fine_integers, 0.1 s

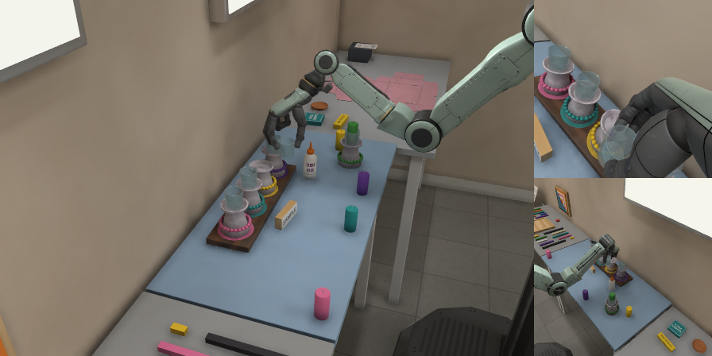R 693 116 996, -11 18 -98, 88 48 -1, 43, tips 19 24 149, 30 86 150, 8 86 150, -13 51 67. Base. Camera 151 1353 1699, 38 -77 -52, -90 -44 -1
69265,11567,99607,-15005,-25352,-1464,4266,1945,2438,14879,3041,8601,14964,793,8626,15000,-1343,5129,6724,0,0,0

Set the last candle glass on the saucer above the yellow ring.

73549,14521,99162,-15109,-25425,-1609,2823,2015,3356,14753,2988,8243,14895,795,8093,14872,-1341,5132,6715,8,0,-2
